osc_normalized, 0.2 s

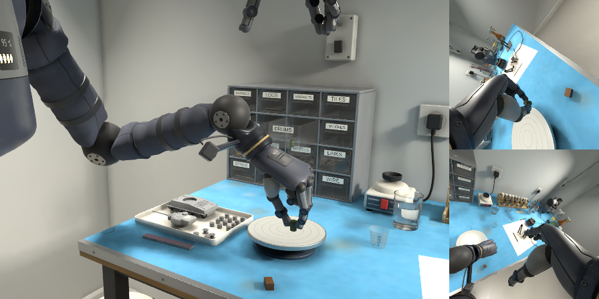R 477 87 426, 0 0 -100, 100 0 0, 96, tips 15 -12 123, 21 106 124, 4 106 125, -13 107 122, -28 104 102. L 526 143 95, 23 11 -97, -68 73 -8, 1, tips 15 -35 124, 16 -57 125, 7 -45 64, -10 -41 57, -22 -41 51. Camera 267 -512 376, 19 96 -21, 98 -20 1

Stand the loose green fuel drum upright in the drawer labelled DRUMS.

[0.000, 0.000, 0.000, 0.000, 0.000, 0.000, -1.00, 0.000, 0.000, 0.000, 0.000, 0.000, 0.000, 0.000, 0.000, 0.000, 0.000, 0.000, 0.000, 0.000, 0.000, 0.000, 0.082, 0.226, 0.134, 0.009, -0.003, 0.235, 1.00, 0.000, 0.000, 0.000, 0.000, 0.000, 0.000, 0.000, 0.000, 0.000, -0.002, -0.008, -0.004, -0.003, -0.008, -0.007]
